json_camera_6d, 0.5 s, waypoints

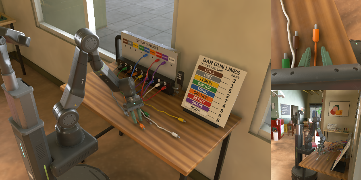R 15 178 1605, 28 95 14, -83 31 -46, 27. Base. Camera 1061, 0 -83 -56
{"arm": {"position": [0.015, 0.178, 1.605], "rotation": [0.478, -0.012, -0.878, -0.834, 0.309, -0.458], "gripper": 0.027}, "base": [0.000, 0.000, 0.000]}

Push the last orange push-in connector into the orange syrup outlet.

{"arm": {"position": [0.036, 0.145, 1.543], "rotation": [0.477, -0.011, -0.879, -0.834, 0.310, -0.456], "gripper": 0.027}, "base": [0.000, 0.000, 0.000]}
